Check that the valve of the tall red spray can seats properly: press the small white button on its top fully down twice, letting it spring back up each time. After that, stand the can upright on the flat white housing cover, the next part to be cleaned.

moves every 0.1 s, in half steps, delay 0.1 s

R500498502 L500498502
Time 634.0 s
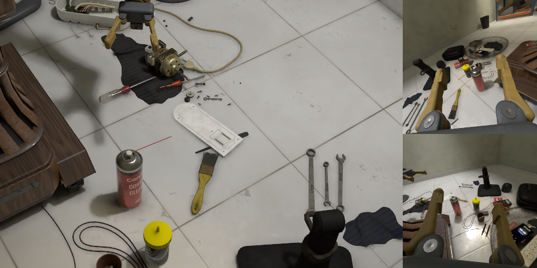C551 R411733401595515526519536409100e323659374 L478744509496512401400504505100e461667585

hold
L506496503500498498500
L516494505503498492500
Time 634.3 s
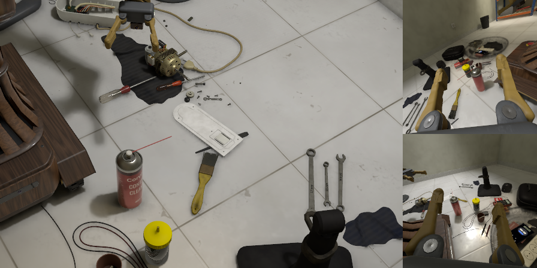C551 R411733401595515526519536409100e323659374 L478743509496512401400504505100e461667585

L527490511505496488500
L539484514506494482500e518478498
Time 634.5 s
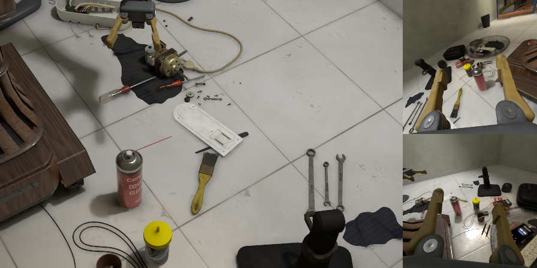C551 R411733401595515526519536409100e323659374 L479743509497513401400506504100e461666585

L549480515508492479500e524468496
L559476514511490473500e531460495
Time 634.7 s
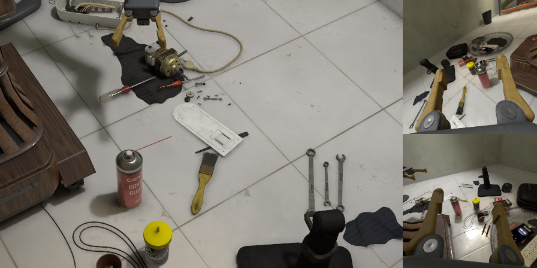C551 R411733401595515526519536409100e323659374 L483742511499515401401512502100e462664586

L567470512511490471500e535456491
L574466507511492467500e537456487
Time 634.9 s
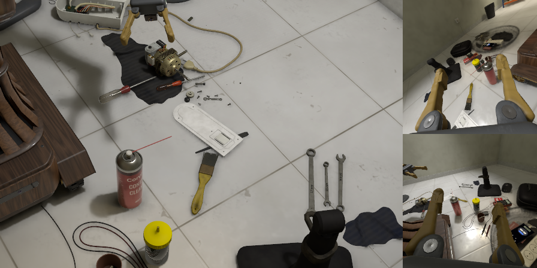C551 R411733401595515526519536409100e323659374 L489740512504519402402520500100e464661586

L578462499511492467500e544452480
L579460489511492467500e551448473
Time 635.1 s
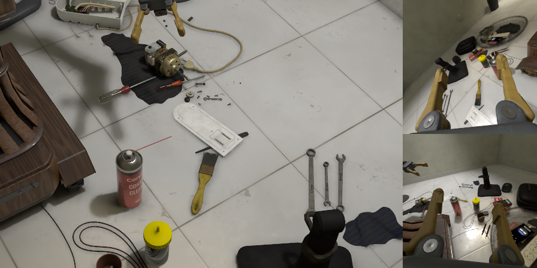C551 R411733401595515526519536409100e323659374 L496736512508522403405530499100e467656585

L577458475511492469500e554452465
L574460461507494471500e556458457
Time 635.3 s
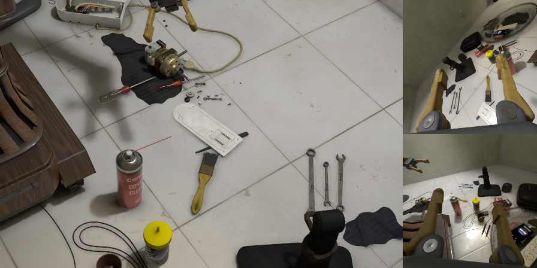C551 R411733401595515526519536409100e323659374 L503733511513524404408540498100e471651583

L567460446504494476500e561466447
L559466431500492482500e564478438
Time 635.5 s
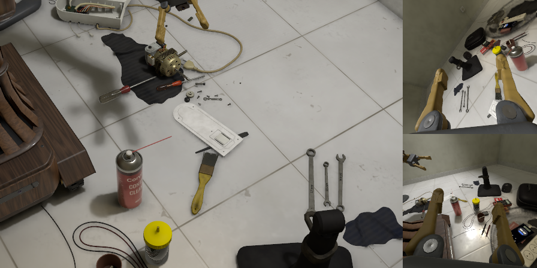C551 R411733401595515526519536409100e323659374 L510730507516526405412548498100e475647581

L548472416497490488500e565486432
L535482405493490493500
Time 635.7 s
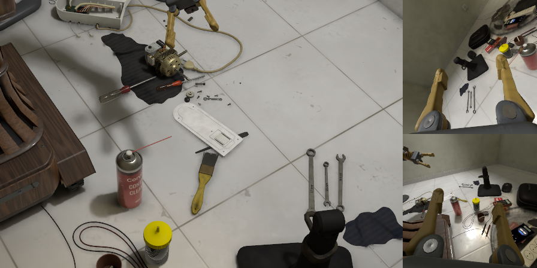C551 R411733401595515526519536409100e323659374 L515727501520525405415552496100e479644576

L519498399492488499500e558512417
Re510506503 L504512396492486503500e552530416
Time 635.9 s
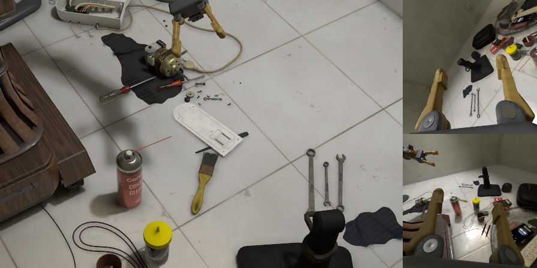C551 R411733401595515526519536409100e323659374 L518726494523523405416554493100e484644571

L487526398493484509500e544544418
L469542401493482515500e533560423
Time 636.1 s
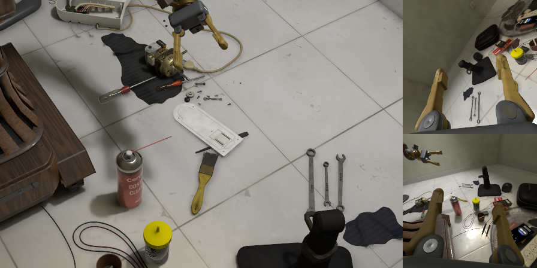C551 R411733401595515526519536409100e323659374 L519726485526521406416553489100e489645565

L455558403492478521500e523576428
L447564423496476526500e510580439
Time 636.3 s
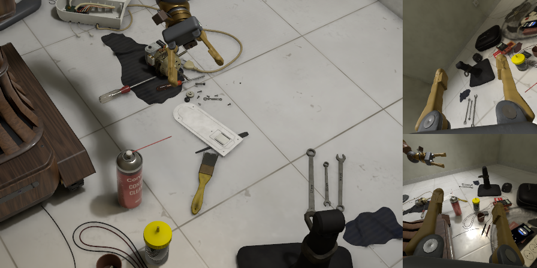C551 R411733401595515526519536409100e323659374 L516731474531519407414548481100e492649558

L440570436499474528500e499586448
L432576449501474532500e490586457
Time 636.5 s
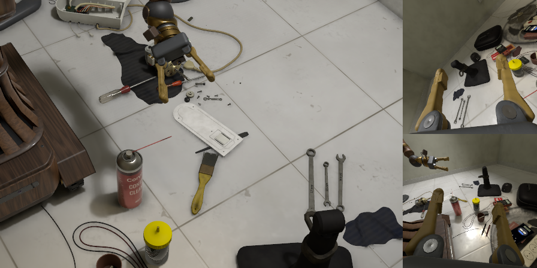C551 R411733401595515526519536409100e323659374 L511737467536521409412540474100e493656553

L427578463505474533500e479590468
L424578475507474535500e472584475
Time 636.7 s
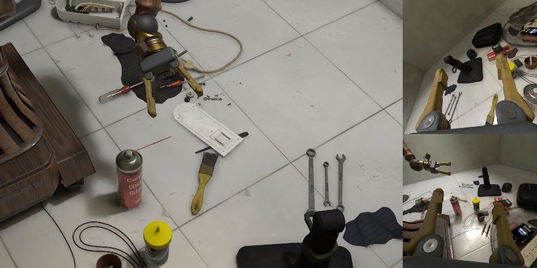C551 R411733401595515526519536409100e323659374 L505744462541525412411532467100e492663550

L425574485509474535500e467580483
L428570495509474533500e463574488
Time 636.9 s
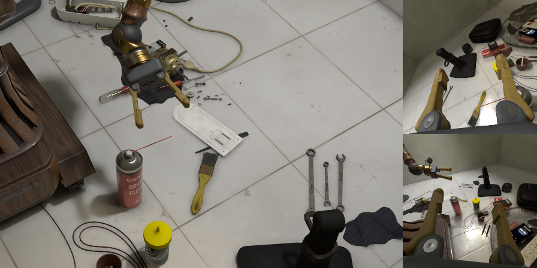C551 R411733401595515526519536409100e323659374 L498751460545531417411523460100e490670548

L432566502509476531500e462568494
L435558508509478529500e462558498
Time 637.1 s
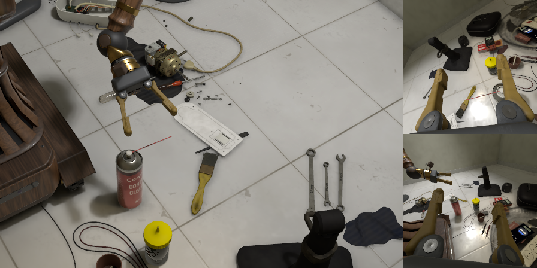C551 R411733401595515526519536409100e323659374 L492757459548538421413515453100e487677548

L441552511510480527500e464550501
L449542513510482525500e466542503
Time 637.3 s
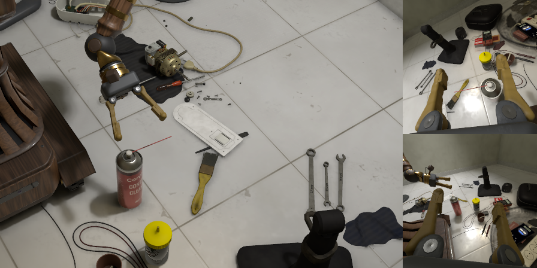C551 R411733401595515526519536409100e323659374 L486762460550545426415508448100e483682548

L458536514508486521500e472534501
L467526513507490515500e478526500
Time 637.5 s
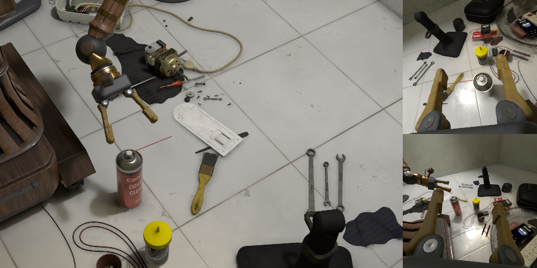C551 R411733401595515526519536409100e322659374 L483766461550550429417505444100e480686549

L477518510503492510500e484518499
L486508505
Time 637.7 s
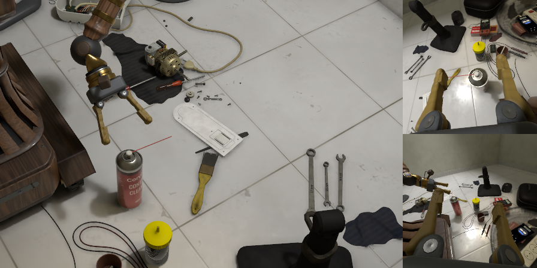C551 R411733401595515526519536409100e323659374 L480768462550554432419501441100e478688549

hold
hold
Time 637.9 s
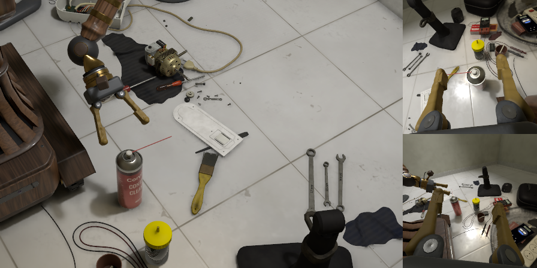C551 R411733401595515526519536409100e323659374 L478770462550555433420500440100e477689550

L500500502
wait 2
L505500494500500500460
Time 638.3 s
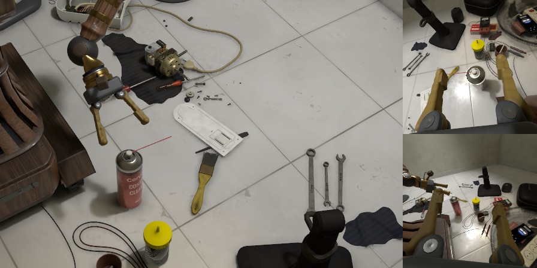C551 R411733401595515526519536409100e323659374 L478770462550555434420500440100e476689550

L507502489502500500460
L509506485500500500460
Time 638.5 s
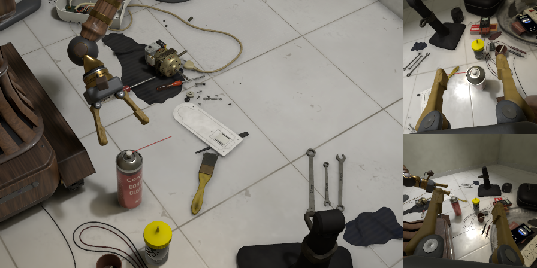C551 R411733401595515526519536409100e323659374 L478770462550555434420500440099e477689550

L509510487500500500460
L509516489500500500460
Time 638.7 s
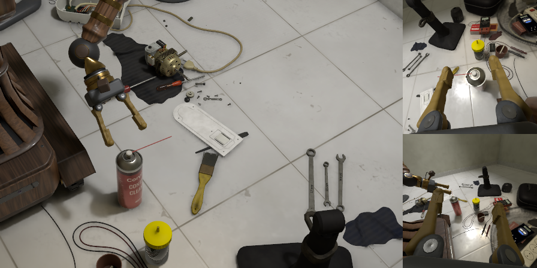C551 R411733401595515526519536409100e323659374 L479770460550556434420500440065e477690548

L507520491500500500460
L505526492500500500469
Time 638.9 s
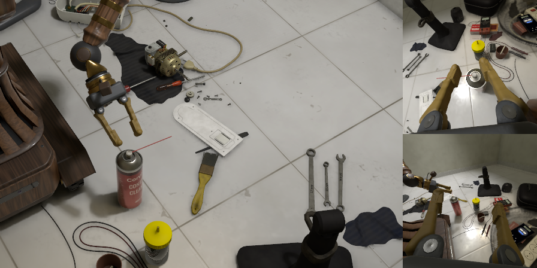C551 R411733401595515526519536409100e323659374 L480771460550556434420500440039e476691547

L503528494
L502534496
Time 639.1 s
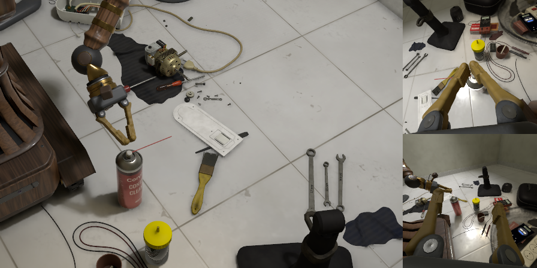C551 R411733401595515526519536409100e323659374 L480774459550556434420500440000e476692546

L502538498
L500538500
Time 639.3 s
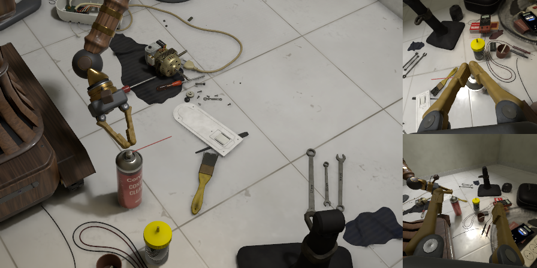C551 R411733401595515526519536409100e323659374 L481777458550556434420500440000e475693545

L500534500e481524484
L498528502
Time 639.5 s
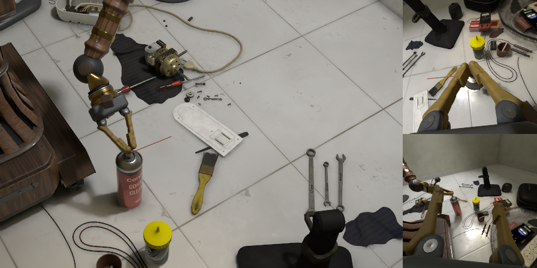C551 R411733401595515526519536409100e323659374 L481781458550556434420500440000e473695543

L498526504
L498524504
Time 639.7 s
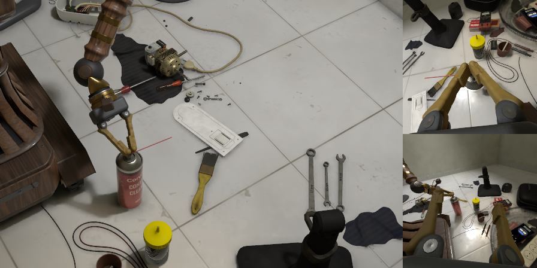C551 R411733401595515526519536409100e322659374 L481782457550555433420500440000e472697543

hold
hold
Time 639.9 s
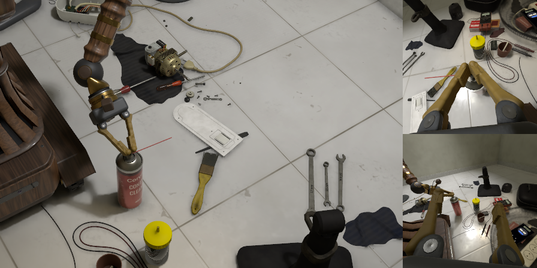C551 R411733401595515526519536409100e323659374 L481782457551554433420500440000e472697543

hold
L498512504
L498502504
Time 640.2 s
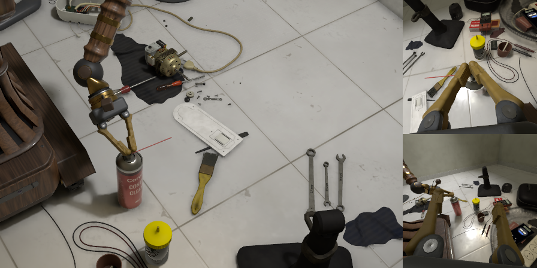C551 R411733401595515526519536409100e323659374 L481782457551554433420500440000e472697543

L498492502
L498482502
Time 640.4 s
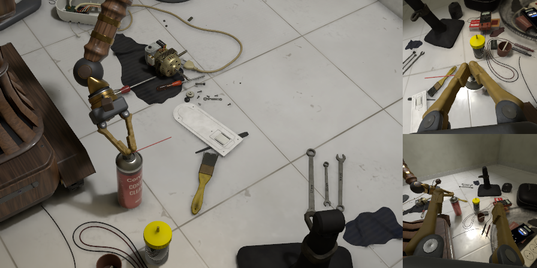C551 R411733401595515526519536409100e323659374 L481782458550555434420500440000e472697543

L498486502
hold
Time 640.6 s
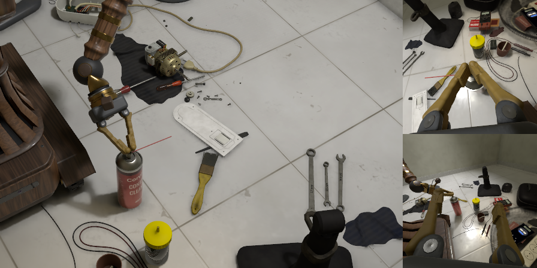C551 R411733401595515526519536409100e322659374 L481781458550556434420500440000e473696543

L500506500
L500518500
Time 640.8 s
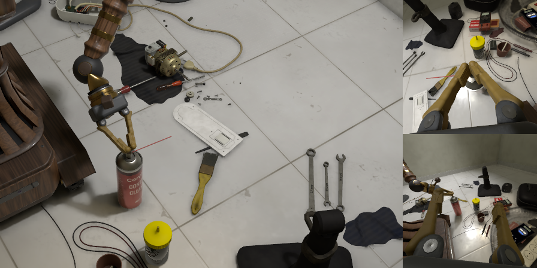C551 R411733401595515526519536409100e322659374 L481780458550556434420500440000e473695544

L500526502
L500526502
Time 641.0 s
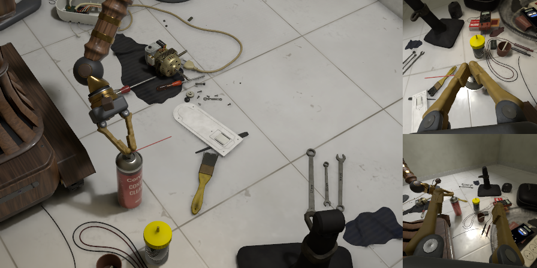C551 R411733401595515526519536409100e322659374 L481782457550555434420500440000e473696543

L498524504
hold
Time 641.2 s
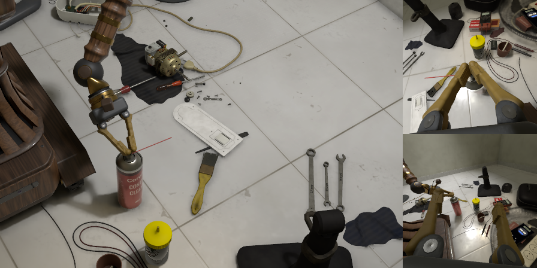C551 R411733401595515526519536409100e322659374 L481782457551555433420500440000e472697543

hold
hold
L500510504
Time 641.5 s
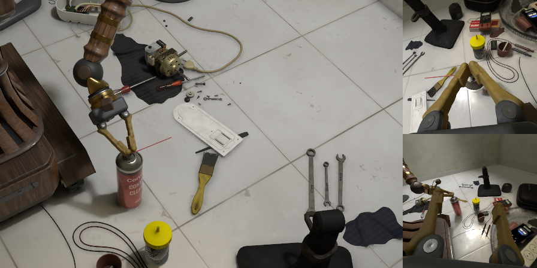C551 R411733401595515526519536409100e323659374 L481782457551554433420500440000e472697542

L500498504
L498486504
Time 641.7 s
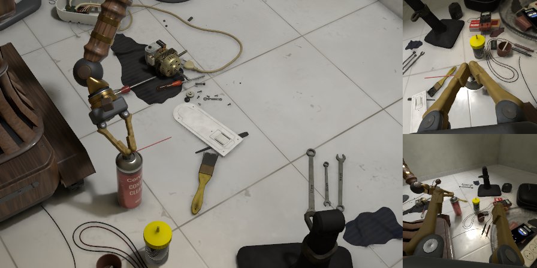C551 R411733401595515526519536409100e323659374 L481782458550555433420500440000e472697543

L493476509502500500540e505490509
L486480519500500500540e501492514
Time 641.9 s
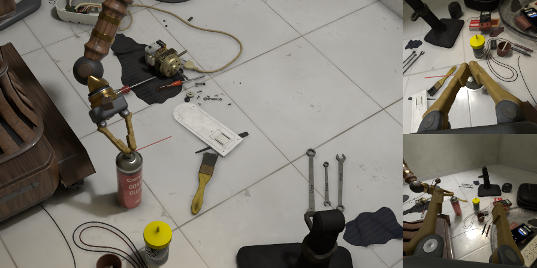C551 R411733401595515526519536409100e322659374 L480781458550556434420500440000e473696543

L477486530500500500540e496494518
L475496536500500500540
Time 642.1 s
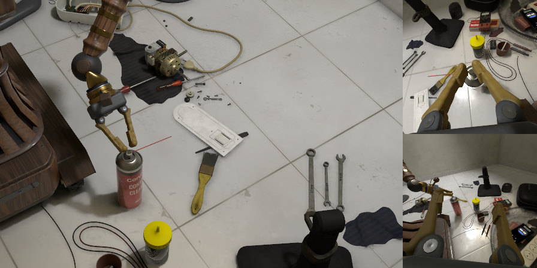C551 R411733401595515526519536409100e322659374 L480779459550556434420500440011e473695545

L477498534500500500540
L484498523500500500540
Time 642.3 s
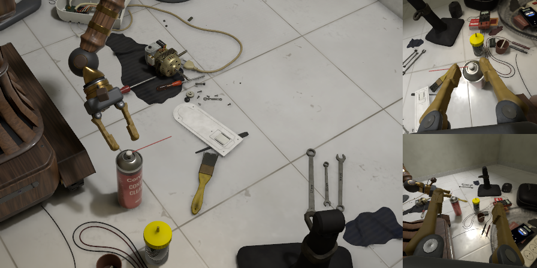C551 R411733401595515526519536409100e323659374 L477779462550556434420500440040e473694547

L493498509500500500540
L498500502500500500531
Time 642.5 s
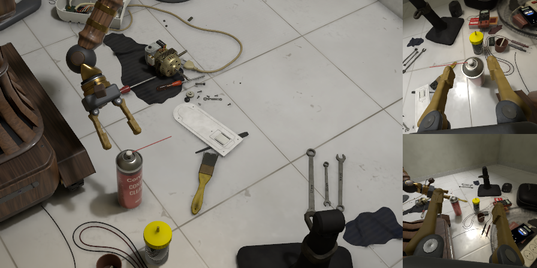C551 R411733401595515526519536409100e323659374 L476779465550556434420500440079e473694548

hold
hold
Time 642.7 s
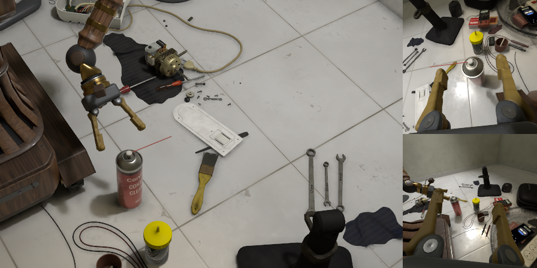C551 R411733401595515526519536409100e323659374 L475779465550556434420500440099e473694548

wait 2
L500510502
L500526502
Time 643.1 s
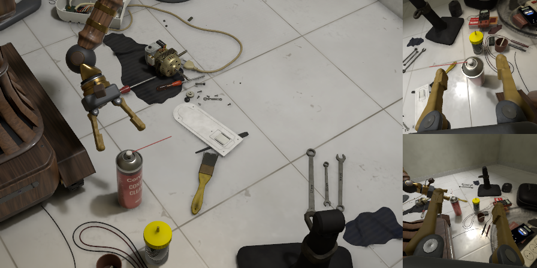C551 R411733401595515526519536409100e323659374 L475779465550556434420500440099e473694548

L500554500502502500500
L500574496504500502500
